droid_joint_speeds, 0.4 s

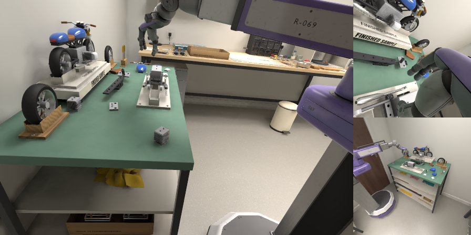R joints 30 95 82 -26 -55 21, 612 -403 1075, -4 -25 -97, 67 -72 16, 50, tips 15 15 122, 24 80 123, 6 80 122, -9 31 77, -18 32 70. Torso joints 701. Base. Camera 566 376 1201, -11 -87 -48, -99 7 11

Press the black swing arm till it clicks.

[-0.21, -0.40, -0.025, -0.96, -0.24, 1.80, 0.41, -0.001, -0.010, 0.001, 0.000, 0.008, 0.000, 0.002, 0.008, 0.001, 0.000, -0.001, 0.004, 0.000, 0.000, 0.000, 0.000, 0.000, 0.000, 0.000]
